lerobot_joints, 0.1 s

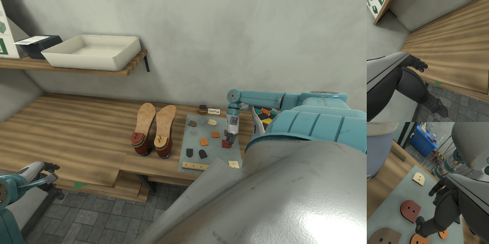R joints -21 73 3 89 102 -90 -133, 216 -485 69, 0 1 -100, -57 82 0, 39, tips 15 10 115, 15 84 116, 6 43 75. L joints 25 9 -15 120 4 -100 17, 482 184 187, 0 0 -100, -100 0 0, 96, tips 15 12 123, 21 -106 124, 4 -106 125. Torso joints 359. Base. Head -42 49. Camera 109 -52 629, 48 -44 -76, -67 -74 0
{"right_j1.pos": -21.1, "right_j2.pos": 72.6, "right_j3.pos": 2.6, "right_j4.pos": 89.3, "right_j5.pos": 102.5, "right_j6.pos": -90.3, "right_j7.pos": -132.7, "right_grip.pos": 40, "right_thumb_x.pos": 14.6, "right_thumb_y.pos": 9.6, "right_thumb_z.pos": 114.8, "right_index_x.pos": 14.9, "right_index_y.pos": 83.7, "right_index_z.pos": 116.1, "right_middle_x.pos": 6.3, "right_middle_y.pos": 43.2, "right_middle_z.pos": 74.6, "left_j1.pos": 24.6, "left_j2.pos": 9.0, "left_j3.pos": -14.7, "left_j4.pos": 119.6, "left_j5.pos": 3.9, "left_j6.pos": -100.4, "left_j7.pos": 17.4, "left_grip.pos": 100, "left_thumb_x.pos": 15.1, "left_thumb_y.pos": 12.0, "left_thumb_z.pos": 123.1, "left_index_x.pos": 21.2, "left_index_y.pos": -105.7, "left_index_z.pos": 124.2, "left_middle_x.pos": 4.1, "left_middle_y.pos": -106.2, "left_middle_z.pos": 125.3, "t1.pos": 358.6, "forward.pos": 0.0, "left.pos": 0.0, "turn_left.pos": 0.0, "pan.pos": -42.4, "tilt.pos": 49.2}

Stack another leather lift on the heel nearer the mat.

{"right_j1.pos": -13.7, "right_j2.pos": 69.0, "right_j3.pos": -4.8, "right_j4.pos": 85.4, "right_j5.pos": 98.4, "right_j6.pos": -90.6, "right_j7.pos": -135.4, "right_grip.pos": 40, "right_thumb_x.pos": 14.6, "right_thumb_y.pos": 9.5, "right_thumb_z.pos": 114.8, "right_index_x.pos": 14.8, "right_index_y.pos": 83.6, "right_index_z.pos": 116.0, "right_middle_x.pos": 6.3, "right_middle_y.pos": 43.2, "right_middle_z.pos": 74.7, "left_j1.pos": 24.6, "left_j2.pos": 9.0, "left_j3.pos": -14.7, "left_j4.pos": 119.6, "left_j5.pos": 4.0, "left_j6.pos": -100.4, "left_j7.pos": 17.4, "left_grip.pos": 100, "left_thumb_x.pos": 15.1, "left_thumb_y.pos": 12.0, "left_thumb_z.pos": 123.1, "left_index_x.pos": 21.2, "left_index_y.pos": -105.7, "left_index_z.pos": 124.2, "left_middle_x.pos": 4.1, "left_middle_y.pos": -106.2, "left_middle_z.pos": 125.3, "t1.pos": 358.6, "forward.pos": 0.0, "left.pos": 0.0, "turn_left.pos": 0.0, "pan.pos": -42.2, "tilt.pos": 49.2}
